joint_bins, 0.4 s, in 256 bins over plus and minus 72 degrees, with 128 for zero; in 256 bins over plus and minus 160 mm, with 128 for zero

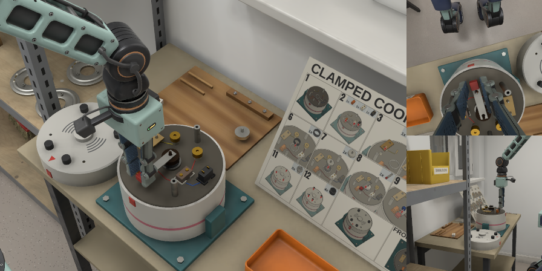R joints -29 9 -34 129 7 44 -16, 375 -18 906, 0 0 -100, -12 99 0, 26. Torso joints 288. Base. Camera 43 -602 1754, 42 51 -75, 76 -65 -2

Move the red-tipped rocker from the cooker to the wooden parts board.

128 129 128 128 129 127 127 48 128 128 128 128
